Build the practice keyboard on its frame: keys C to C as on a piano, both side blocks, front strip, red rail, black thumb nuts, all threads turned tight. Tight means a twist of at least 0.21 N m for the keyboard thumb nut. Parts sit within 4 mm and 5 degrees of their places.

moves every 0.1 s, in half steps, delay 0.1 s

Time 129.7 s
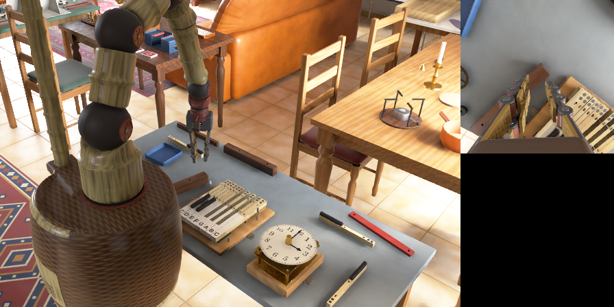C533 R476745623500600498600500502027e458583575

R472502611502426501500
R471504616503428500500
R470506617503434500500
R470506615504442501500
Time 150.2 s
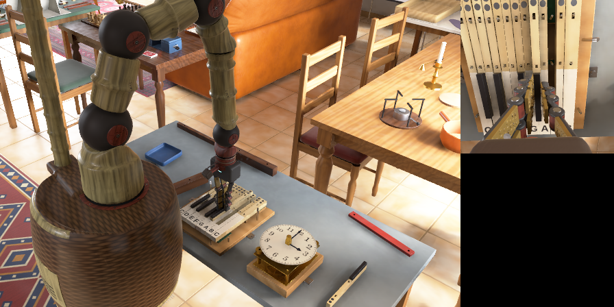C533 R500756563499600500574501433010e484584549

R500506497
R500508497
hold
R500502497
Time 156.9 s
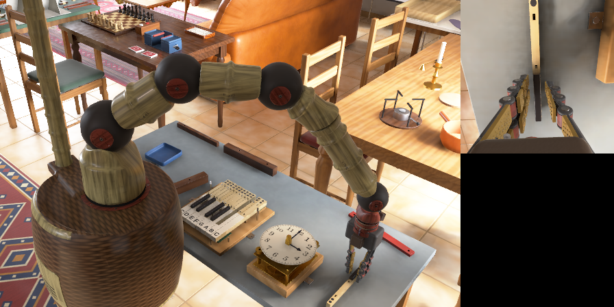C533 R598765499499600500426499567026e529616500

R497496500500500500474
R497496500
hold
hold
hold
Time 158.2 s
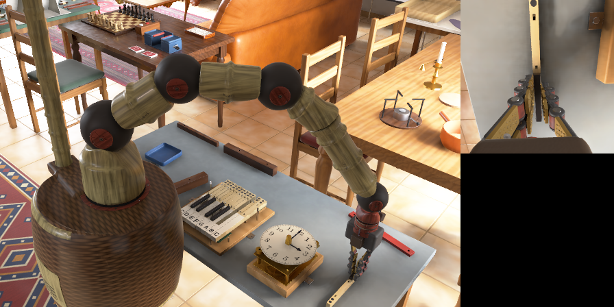C533 R598765499499600500426500567010e529616500

R497442500
R496410502
R485398506
R474388515
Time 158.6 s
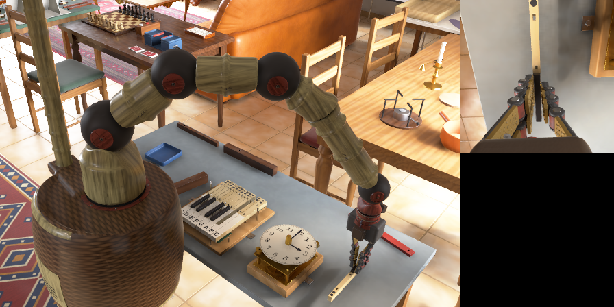C533 R598755500500600500426500567010e526608500

R458394526
R439416539499486502500
R421442549500470503500
R420468550500456503500
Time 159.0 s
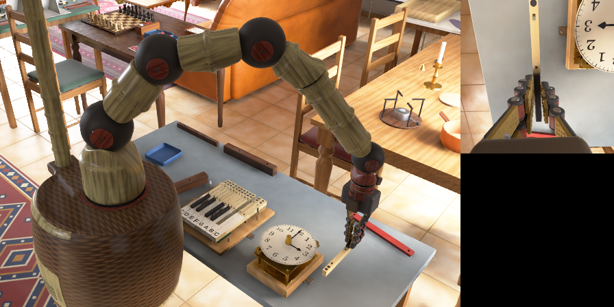C533 R590735505501600500423501564010e516590503

R428484546500444503500
R435492541500438503500
R440492538500438500500
R443494533500440500500
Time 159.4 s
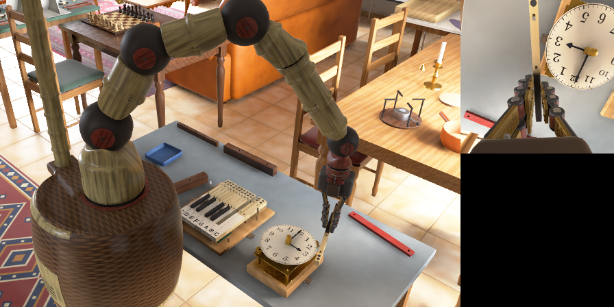C533 R575731514500600500405500531010e508581508

R446494532499440502500
R447496531500438503500
R452496531502438501500
R451500529500440500500
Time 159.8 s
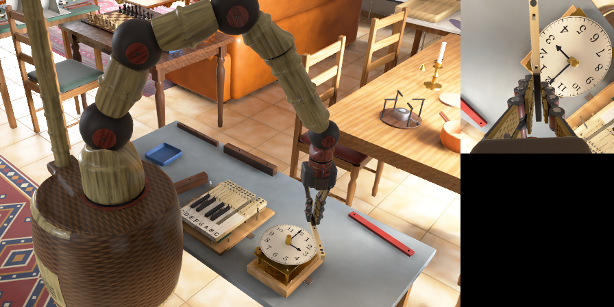C533 R564730521500600500401500487010e502576512

R454500528500440500500
R453500527499440502500
R455500527500440500500
R454502528502438501500
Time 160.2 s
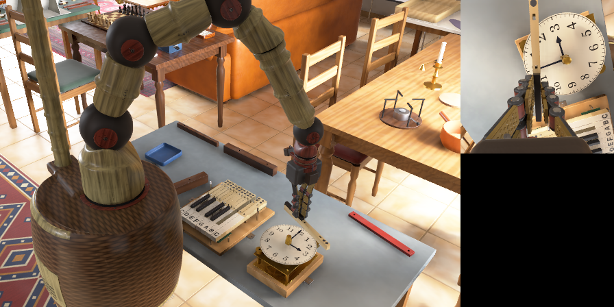C533 R555731527500600500416500446010e498574515

R454504528502438501500
R455504527500440500500
R455506527500440500500
R454506528500438500500
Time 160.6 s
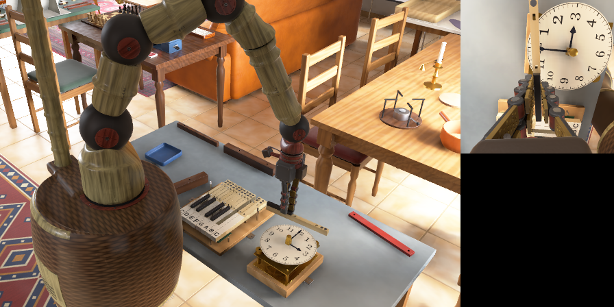C533 R546732533500600500448500415010e495572519

R454508528500438500500
R454510528500440500500
R454510528500440500500
R451510529500440500500
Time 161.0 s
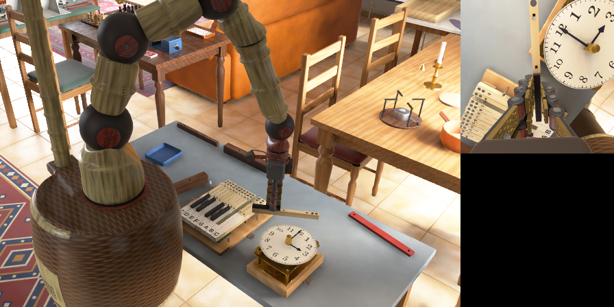C533 R537735539500600500491500400010e492572523

R449512529500440500500
R447514531500438500500
R443518533502438501500
R440520538502440501500
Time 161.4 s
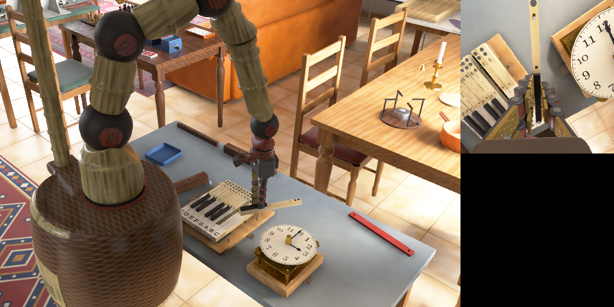C533 R527738545500600499535499406010e488572528

R436522540500442500500
R428526544500454500500
R427532545502468501500
R444534536502484501500
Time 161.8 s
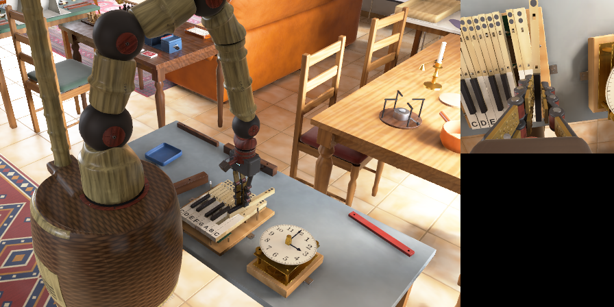C533 R513743553500600499569499428010e485575537

R467534518502494501500
R486520505
R497506498
hold
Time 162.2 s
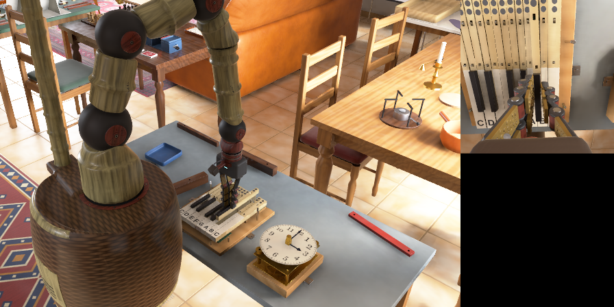C533 R505750559500600499575500433010e484580543

hold
hold
hold
R501498498
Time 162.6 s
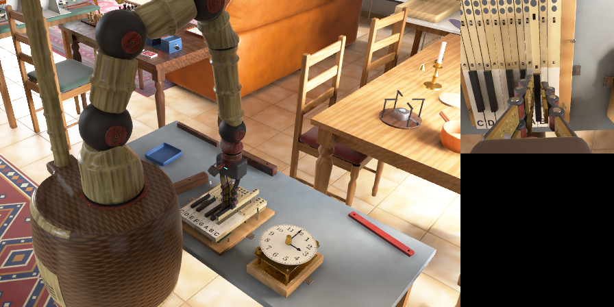C533 R505750559499600499574500433010e484580543

hold
hold
hold
R500498497
R500500497502502501500
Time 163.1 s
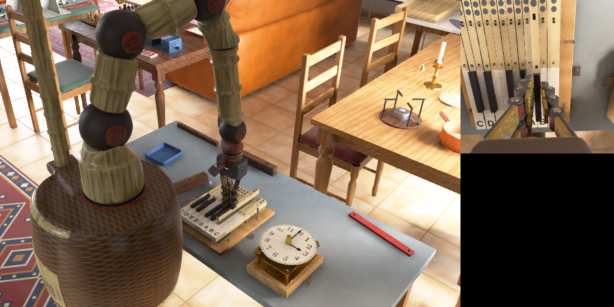C533 R505750559499600499574500433010e485580543

R501504496503502502500
R500506497
R498508496
R500506497
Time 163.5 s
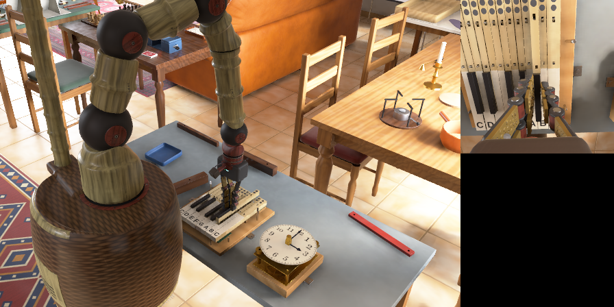C533 R505752558498600501574502433010e486581543

R500506497
R500506500
R500508497
R500508497
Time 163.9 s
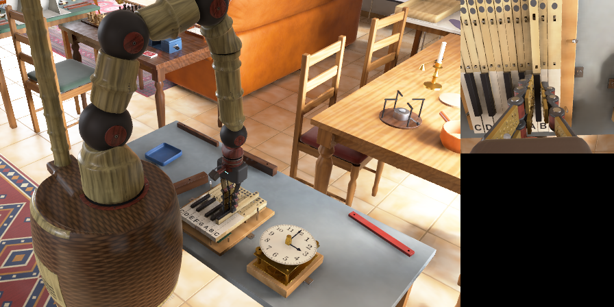C533 R505754558498600501574502433010e487583543

R500508497
R500508497
R500508497
R500506497500500500500
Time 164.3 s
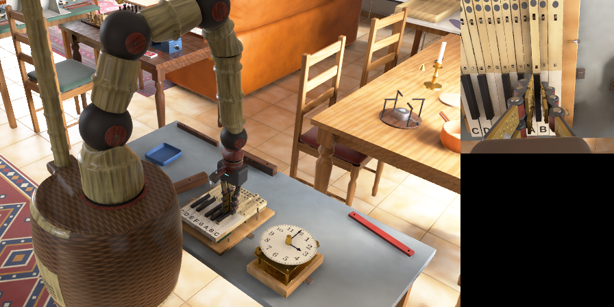C533 R505756558498600501574502433010e488585544

R500506497
R500506497
R500504497
hold
